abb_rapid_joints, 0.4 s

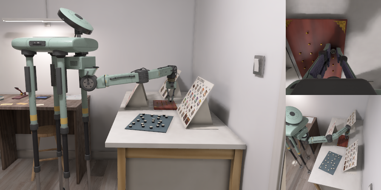R joints -19 96 -90 50 95 -94 -35, 712 474 49, 0 0 -100, 97 25 0, 16. Torso joints 609. Base. Camera 1022 -1515 462, -26 95 -19, 96 27 1
MoveAbsJ [-18.9,96.3,-90.0,50.2,95.1,-93.9,-35.4], vmax, fine, tool0;
g_MoveTo 16.1;
Set_torso [608.8];
Set_base [0.0,0.0,0.0];

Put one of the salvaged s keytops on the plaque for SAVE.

MoveAbsJ [-18.8,95.2,-90.3,50.6,94.3,-93.0,-35.2], vmax, fine, tool0;
g_MoveTo 8.9;
